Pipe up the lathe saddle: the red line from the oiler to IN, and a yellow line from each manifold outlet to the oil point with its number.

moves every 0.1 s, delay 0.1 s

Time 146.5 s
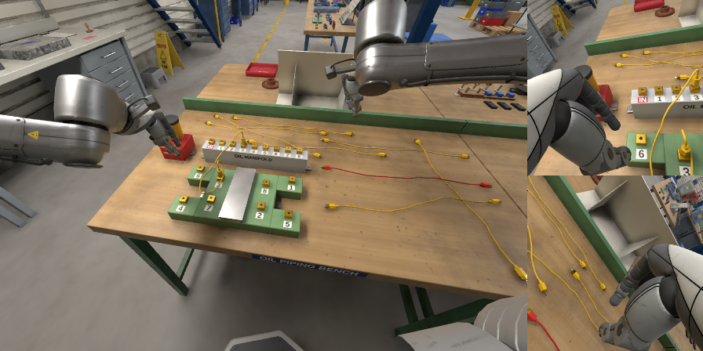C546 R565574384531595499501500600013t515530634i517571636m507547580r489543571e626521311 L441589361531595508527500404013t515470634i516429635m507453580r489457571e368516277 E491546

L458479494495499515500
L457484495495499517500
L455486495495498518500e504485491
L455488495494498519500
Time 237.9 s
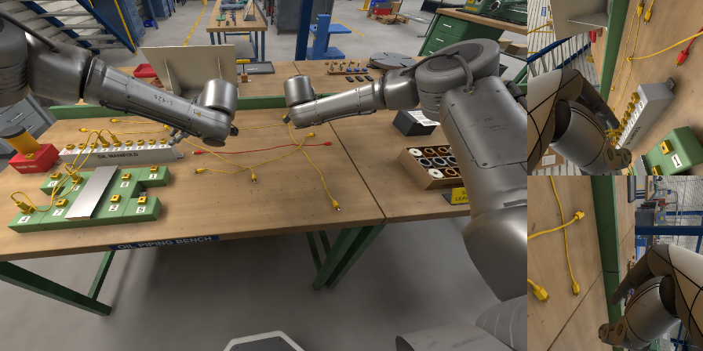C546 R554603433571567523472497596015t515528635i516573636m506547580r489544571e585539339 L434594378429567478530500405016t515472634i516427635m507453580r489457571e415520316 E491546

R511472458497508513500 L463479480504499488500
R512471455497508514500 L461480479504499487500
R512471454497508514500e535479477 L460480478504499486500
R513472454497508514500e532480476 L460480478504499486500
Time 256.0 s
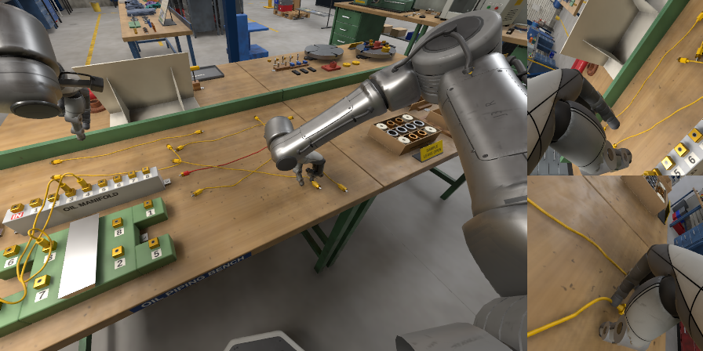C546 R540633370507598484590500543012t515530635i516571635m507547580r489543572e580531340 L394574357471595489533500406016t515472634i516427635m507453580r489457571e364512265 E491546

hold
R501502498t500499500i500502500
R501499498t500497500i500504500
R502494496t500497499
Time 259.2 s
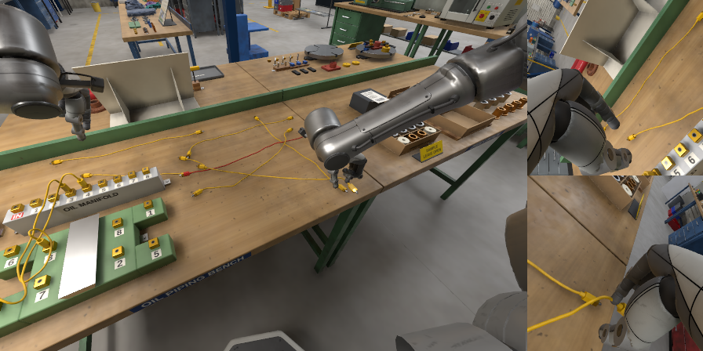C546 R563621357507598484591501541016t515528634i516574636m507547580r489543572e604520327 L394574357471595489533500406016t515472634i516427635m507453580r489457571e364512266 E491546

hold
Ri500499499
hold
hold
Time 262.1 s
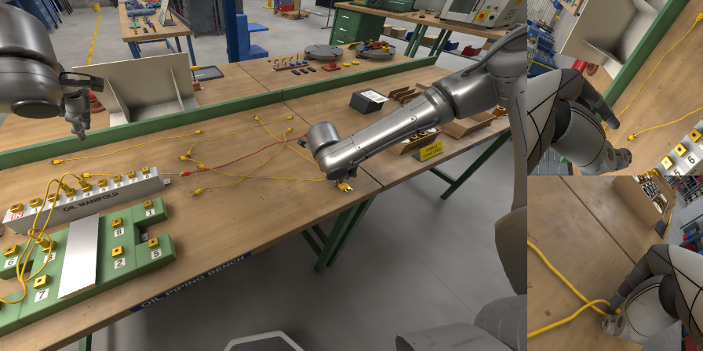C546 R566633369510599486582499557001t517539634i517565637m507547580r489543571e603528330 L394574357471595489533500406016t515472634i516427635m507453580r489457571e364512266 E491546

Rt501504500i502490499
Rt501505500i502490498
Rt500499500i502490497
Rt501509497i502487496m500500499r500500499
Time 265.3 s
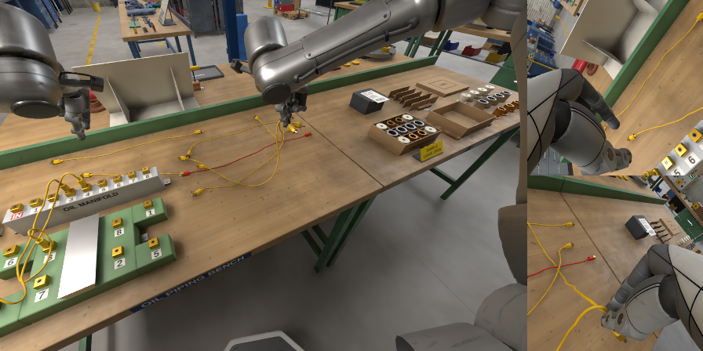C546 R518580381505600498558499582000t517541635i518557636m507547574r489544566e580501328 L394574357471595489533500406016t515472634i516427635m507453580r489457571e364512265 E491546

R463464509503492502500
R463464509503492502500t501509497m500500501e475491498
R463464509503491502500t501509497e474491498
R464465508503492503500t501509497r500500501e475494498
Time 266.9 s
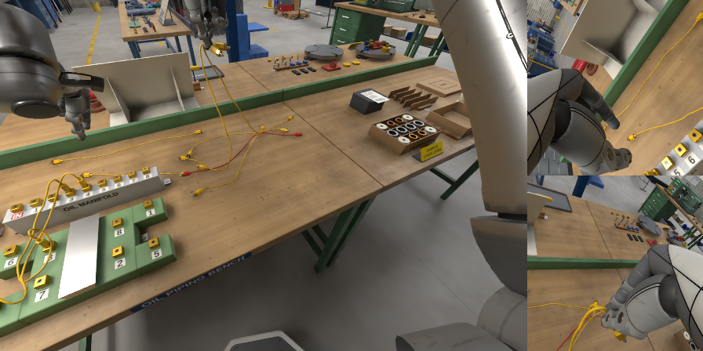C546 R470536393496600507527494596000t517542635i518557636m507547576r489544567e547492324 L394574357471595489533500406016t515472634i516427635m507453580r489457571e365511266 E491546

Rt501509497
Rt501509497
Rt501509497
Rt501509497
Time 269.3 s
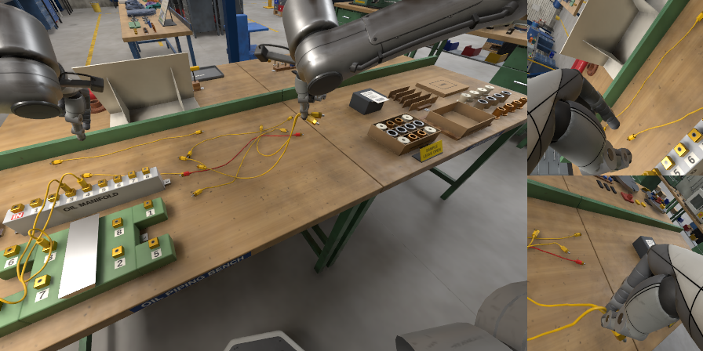C546 R532573372507600500538498592000t517542635i518557636m507547576r489544567e600498318 L394574357471595489533500406016t515472634i516427635m507453580r489457571e364512266 E491546

R522546491498504497500t501509497m500500499
R520547491497503497500t501509497r500500499
R520547491497503497500t501509497e502521510
R520546491498503497500
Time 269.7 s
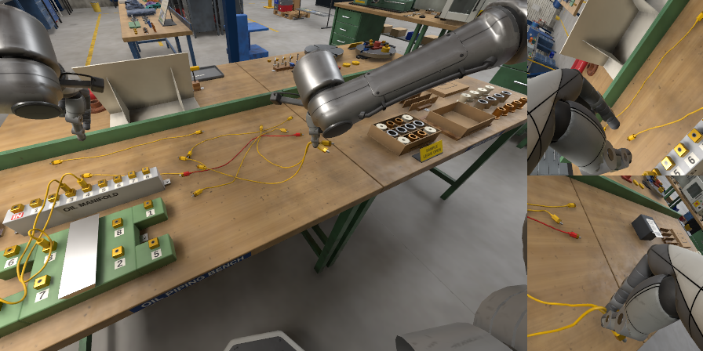C546 R541594369511599495543499590000t517541635i518557636m507547575r489544567e604508322 L394574357471595489533500406016t515472634i516427635m507453580r489457571e364512266 E491546

R519545491498503497500m500500499
R516544492499503498500t501509498
R512541494499502498500e498524511
R507536497t501509497e495521511
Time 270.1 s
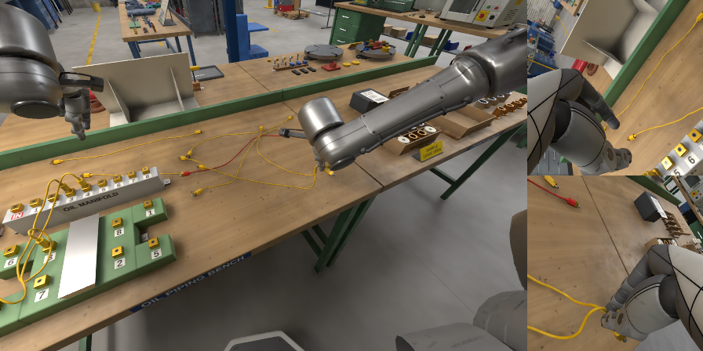C546 R549613365515599492547500588000t517542635i518557636m507547574r489544566e605518326 L394574357471595489533500406016t515472634i516427635m507453580r489457571e364512266 E491546

R503532498t501509497e495519510
R501528499t501509497
R500524499t501509497
R501518499t501509497
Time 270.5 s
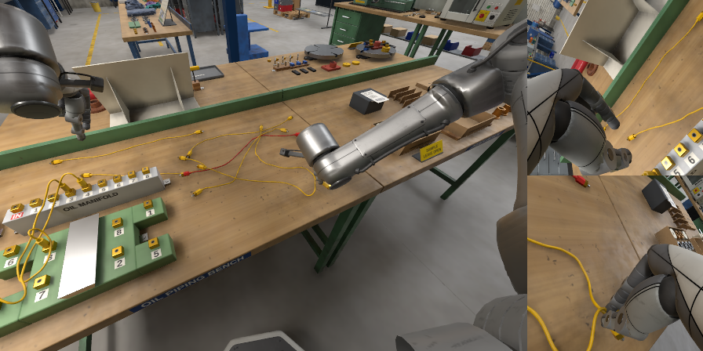C546 R550627365516598492547500588000t517542635i518557636m507547574r489544566e603526330 L394574357471595489533500406016t515472634i516427635m507453580r489457571e364512266 E491546

R501513499t501509497
R500508499
R500504499
hold
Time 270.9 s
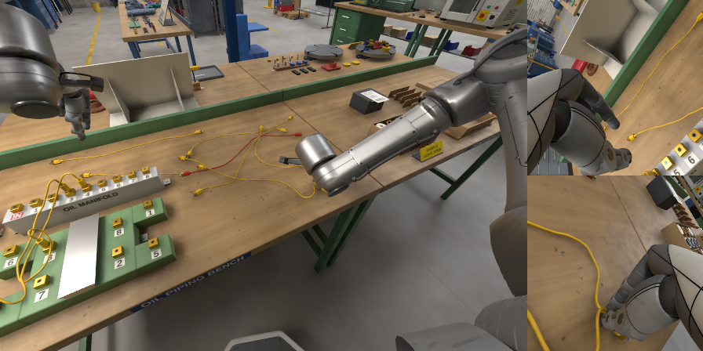C546 R550632365516598492547500588000t517541635i518557636m507547574r489544566e602531332 L394574357471595489533500406016t515472634i516427635m507453580r489457571e364512265 E491546

hold
R501500499
Rt501509498
Rt500505498i500495498m500500501r500500501
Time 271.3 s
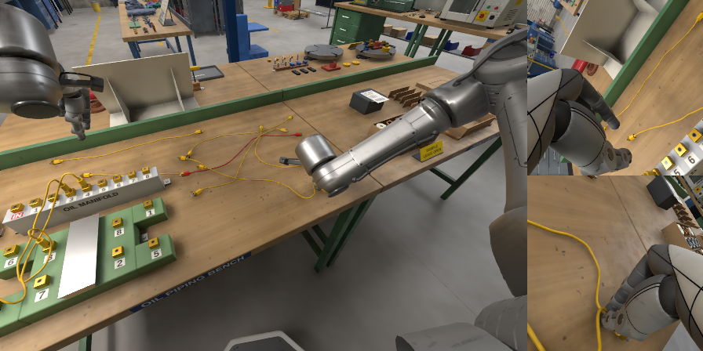C546 R550633365516598492547500588000t517541635i518557636m507547574r489544566e602532332 L394574357471595489533500406016t515472634i516427635m507453580r489457571e364512266 E491546

Rt499495499i499506500m500500504r500499503
Rt498488499i498516500m500500505r500499504
Rt498488500i498522501m500500504r500499504
Ri499517497r500500502
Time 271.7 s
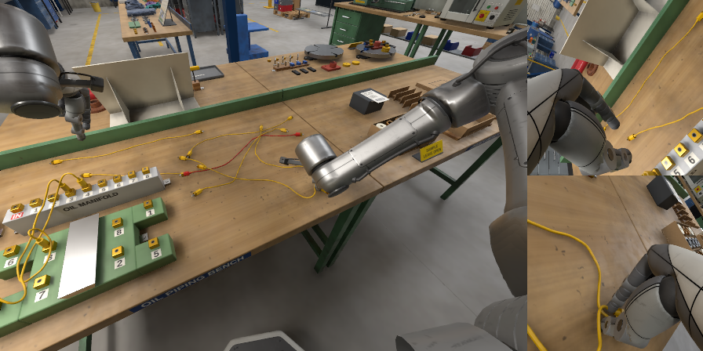C546 R550633365516598492547500588006t516534634i517564637m507547579r489543570e602532332 L394574357471595489533500406016t515472634i516427635m507453580r489457571e364512266 E491546

Ri499511496
Rt500498500
Rt501504500i500506500
Rt501513498i501493501m500500498r500500498
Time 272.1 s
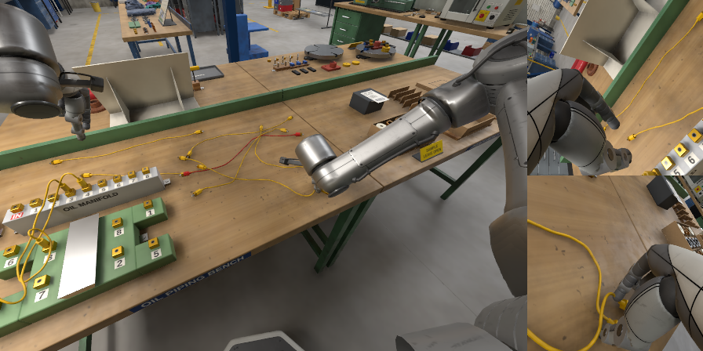C546 R550633365516598492547500588018t515528634i516579633m507547580r489543571e602532332 L394574357471595489533500406016t515472634i516427635m507453580r489457571e364512266 E491546

Rt502516496i502488500m500500496r500500497
Rt501511496r500500497
Rt500505498i501494499m500500497r500500497
Rt497485503i498504502m500500502r500500503
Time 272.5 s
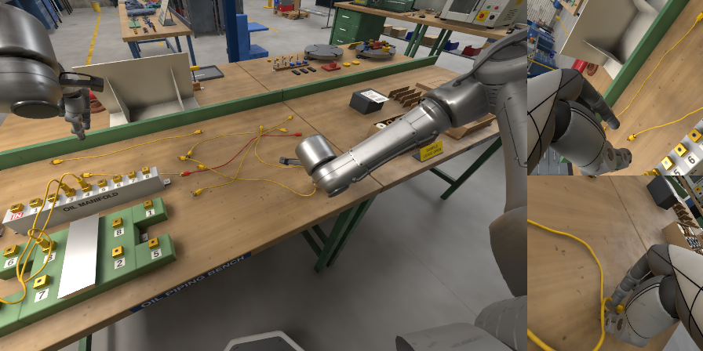C546 R550633365516598492547500588000t518543631i518569633m507547576r489543568e602532332 L394574357471595489533500406016t515472634i516427635m507453580r489457571e364512266 E491546

Ri498506503
R500497499i498506503
R500494499t499495501i499503501m499500502
R501490499m499500502
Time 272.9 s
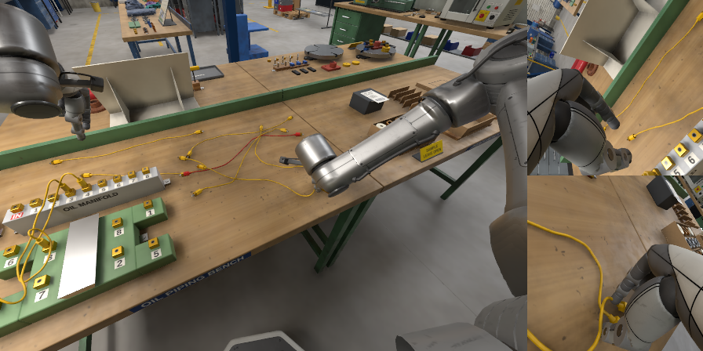C546 R550632365516598492547500588016t515529634i516575636m507546578r489543571e602532332 L394574357471595489533500406016t515472634i516427635m507453580r489457571e364512265 E491546

R501487499m500501502
R500485499
R500484499i500499500e499488497
R500485499i500498499
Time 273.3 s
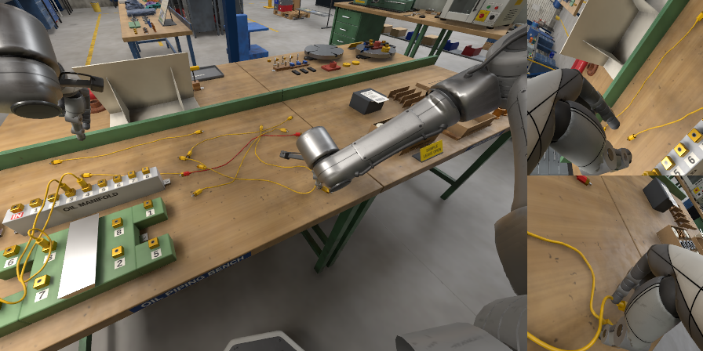C546 R550627365516598492547500588018t515527634i516576636m507547580r489543571e603528330 L394574357471595489533500406016t515472634i516427635m507453580r489457571e364512266 E491546

R500486499t500501500
R501489499i500498499
R501491500
hold
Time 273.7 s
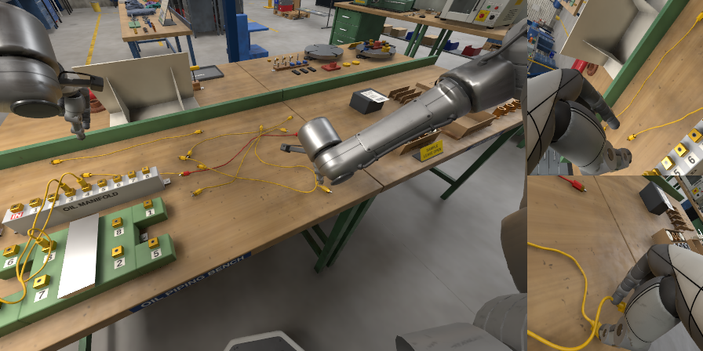C546 R550621365516598492547500588016t515528634i516573635m507547580r489543571e604524329 L394574357471595489533500406016t515472634i516427635m507453580r489457571e364511266 E491546

hold
hold
hold
R498495499500501501500
R495490499500500503500
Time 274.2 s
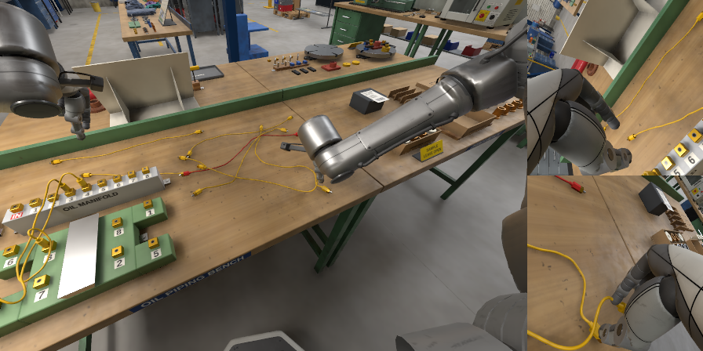C546 R550621365516598492547500588016t515528634i516573635m507547580r489543571e604523328 L394574357471595489533500406016t515472634i516427635m507453580r489457571e364511265 E491546

R491482499500500505500
R487474499499500508500
R482466499498499510500i500499501e505481490
R479461499498499511500e506477488
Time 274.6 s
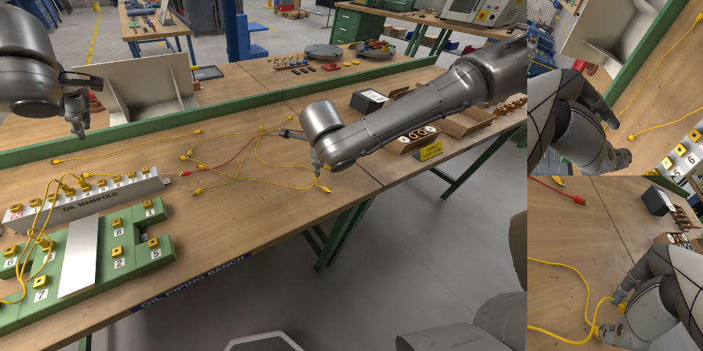C546 R545612365506599491547505588016t515528634i516573635m507547580r489543571e606520326 L394574357471595489533500406016t515472634i516427635m507453580r489457571e364511265 E491546

R477457500498499512500
R476456500498499513500
R476456500498499514500
R477457500498499513500i500500499
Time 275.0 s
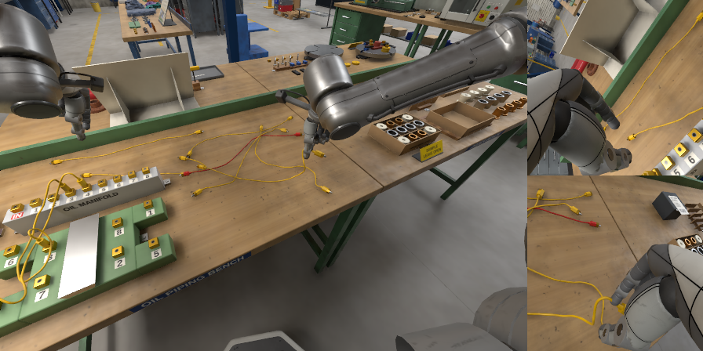C546 R534594365488599488543516589016t515528634i516573636m507547580r489543571e609511320 L394574357471595489533499406016t515472634i516427635m507453580r489457571e364512266 E491546

R477459501498499512500e499485492
R477461502498499512500e497486494
R474462502498499513500i500501500e497490496
R472462504498500514500e495493499
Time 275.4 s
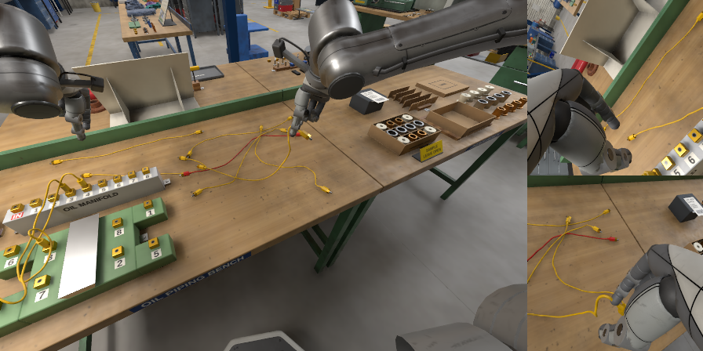C546 R522577366470594485538527588016t515528634i516573635m507547580r489543571e610505316 L394574357471595489533500406016t515472634i516427635m507453580r489457571e364512266 E491546

R471463506498499514500e492495502
R470464507498499513500e489494504
R468464508498499513500
R468464508498499514500
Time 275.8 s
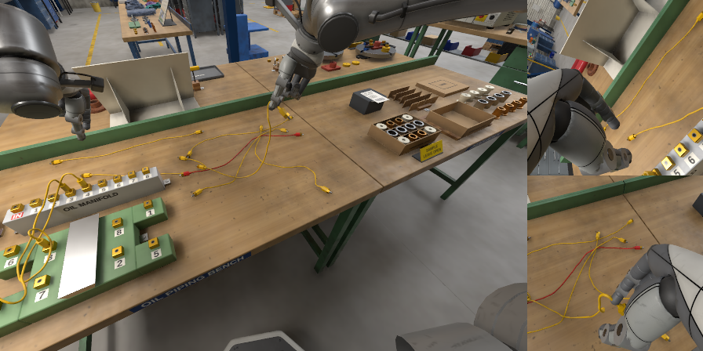C546 R508560369452586481531537588016t515528634i516573635m507547580r489543571e607501316 L394574357471595489533500406016t515472634i516427635m507453580r489457571e364512266 E491546

R468465508498499514500
R468466508498499514500
R468466508498500514500
R468465508498500514500e483498508
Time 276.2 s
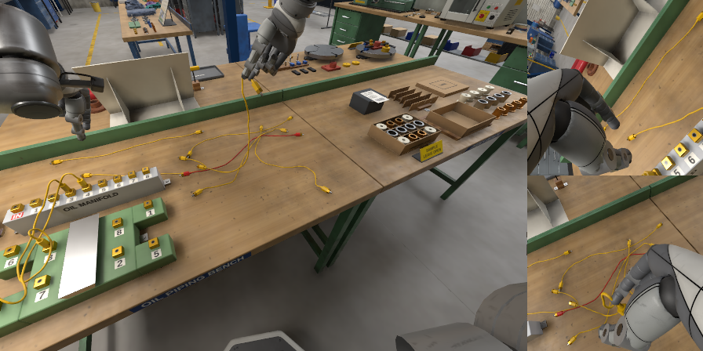C546 R493545373436574477521545587016t515528634i516573635m507547580r489543571e601500319 L394574357471595489533500406016t515472634i516427635m507453580r489457571e364512266 E491546

R468465507499499514500e482498508
R468465507499499514500e482501509
R469466508498499513500e480502510
R471467508498500513500
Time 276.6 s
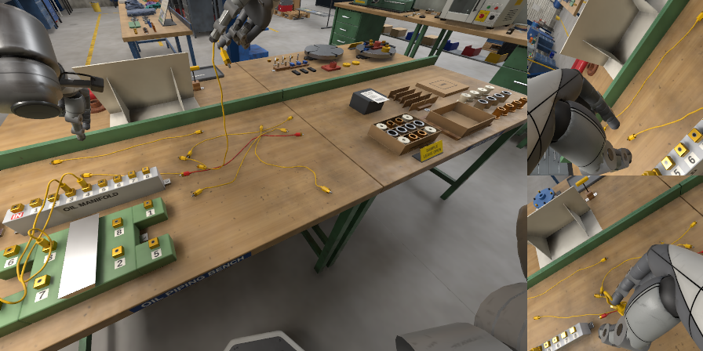C546 R478529376423559474510551585016t515528634i516573635m507547580r489543571e593499322 L394574357471595489533500406016t515472634i516427635m507453580r489457571e364512266 E491546

R474468506499500511500
R477469504500500508500
R481471503500500505500
R485473502500500503500
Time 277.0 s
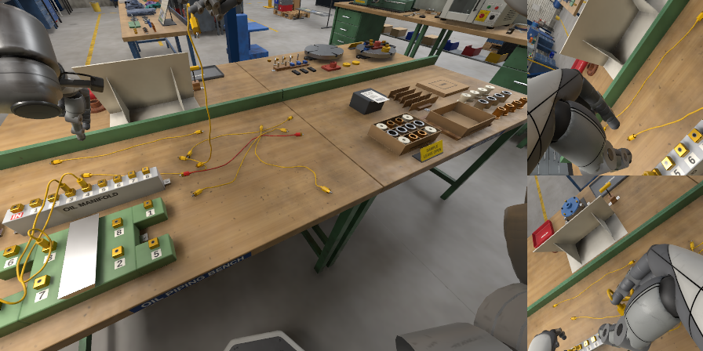C546 R466515379416547473503554584016t515528634i516573635m507547580r489543571e585499325 L394574357471595489533500406016t515472634i516427635m507453580r489457571e364512265 E491546

R487474502
R488473502
R488473501e475490499
R488473501e474490498
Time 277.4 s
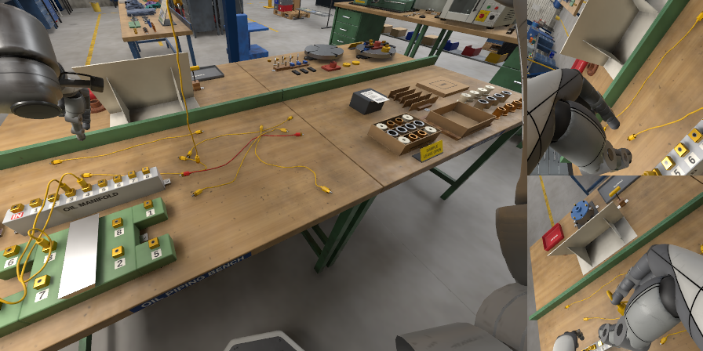C546 R460504381416546472502554584016t515528634i516573635m507547580r489543571e576496326 L394574357471595489533500406016t515472634i516427635m507453580r489457571e364512265 E491546

R488472501e473492498
R488474501e473493498
R490478501
R493482501
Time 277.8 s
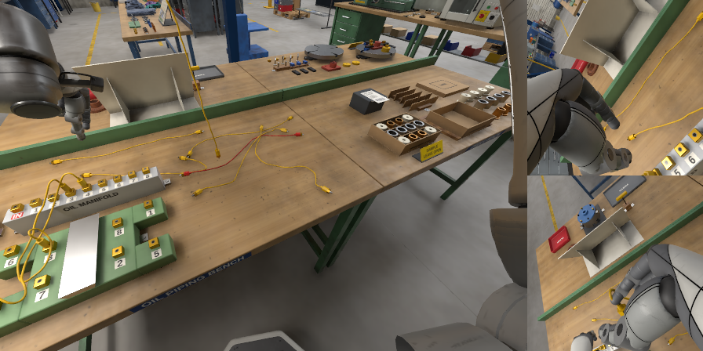C546 R454493382416546472502554584016t515528634i516573635m507547580r489543571e565491324 L394574357471595489533500406016t515472634i516427635m507453580r489457571e364512265 E491546

R496487500
R498491499
hold
hold
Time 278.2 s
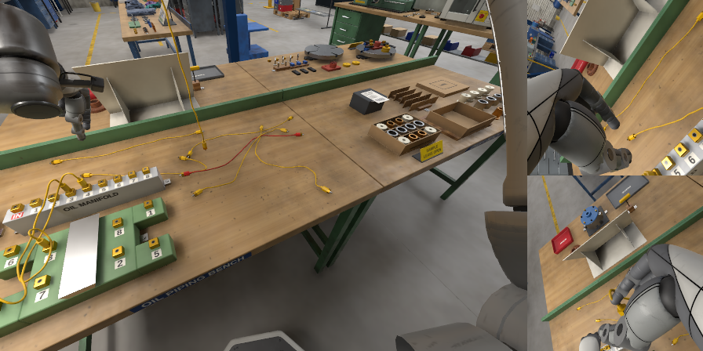C546 R452489382416546472502554584016t515528634i516573635m507547580r489543571e559490323 L394574357471595489533500406016t515472634i516427635m507453580r489457571e364512266 E491546

hold
hold
hold
Ri499499500
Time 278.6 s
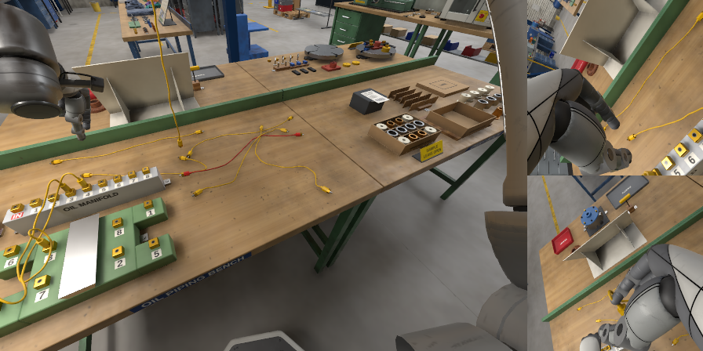C546 R452489382416546473502554584016t515528634i516573635m507547580r489543571e559490323 L394574357471595489533500406016t515472634i516427635m507453580r489457571e364512265 E491546

hold
Ri500499500
hold
hold
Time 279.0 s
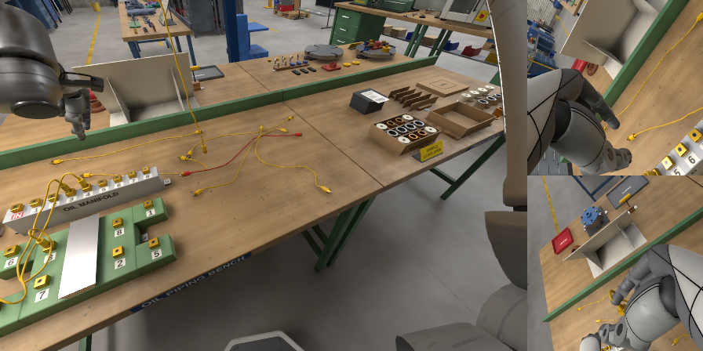C546 R452489382416546473502554584016t515528634i516573636m507547580r489543571e559490323 L394574357471595489533500406016t515472634i516427635m507453580r489457571e364512265 E491546

hold
hold
R502499498
hold
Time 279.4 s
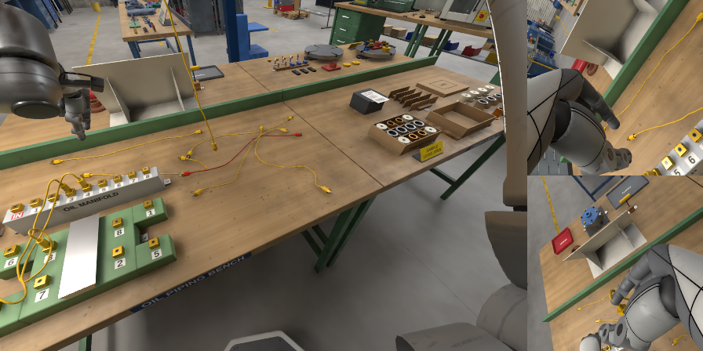C546 R452489382416546473502554584016t515528634i516573636m507547580r489543571e559490323 L394574357471595489533500406016t515472634i516427635m507453580r489457571e364512265 E491546

hold
hold
hold
hold
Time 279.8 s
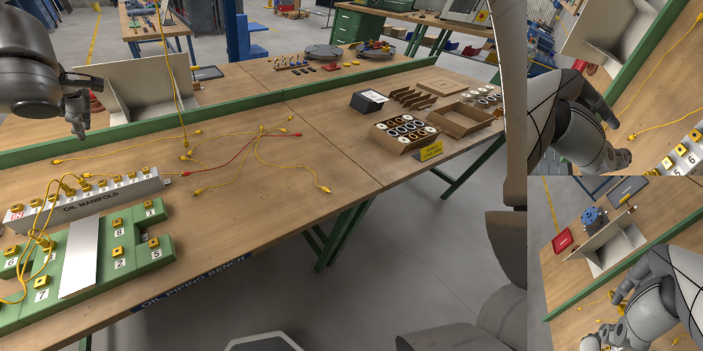C546 R452489382416546473502554584016t515528634i516573636m507547580r489543571e559490323 L394574357471595489533500406016t515472634i516427635m507453580r489457571e364512265 E491546

hold
hold
hold
hold
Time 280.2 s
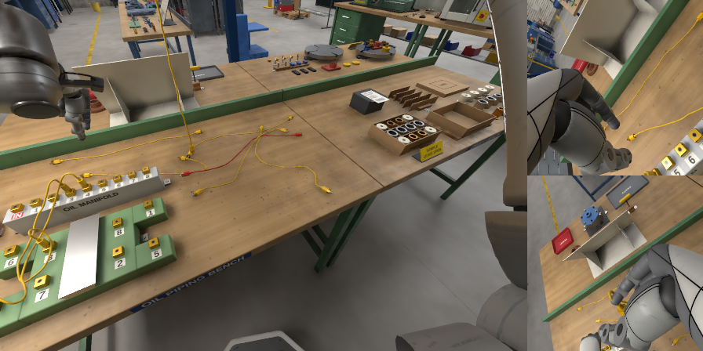C546 R452489382416546473502554584016t515528634i516573636m507547580r489543571e559490323 L394574357471595489533500406016t515472634i516427635m507453580r489457571e364512265 E491546

hold
hold
hold
hold
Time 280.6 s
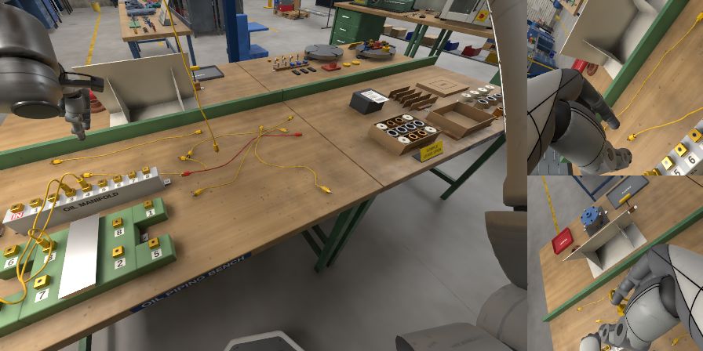C546 R452489382416546473502554584016t515528634i516573636m507547580r489543571e559490323 L394574357471595489533500406016t515472634i516427635m507453580r489457571e364512265 E491546

hold
hold
hold
hold
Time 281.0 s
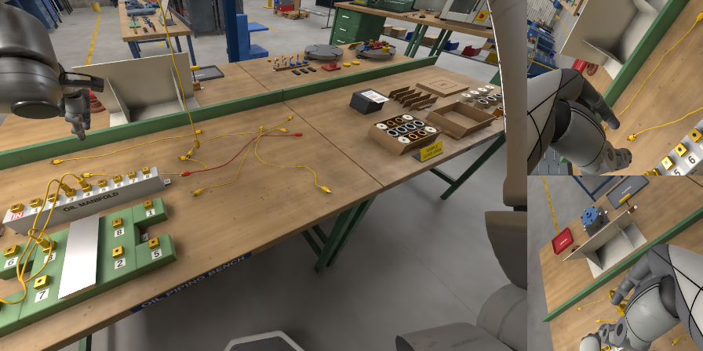C546 R452489382416546473502554584016t515528634i516573636m507547580r489543571e559490323 L394574357471595489533500406016t515472634i516427635m507453580r489457571e364512265 E491546

hold
hold
Ri500500499
hold
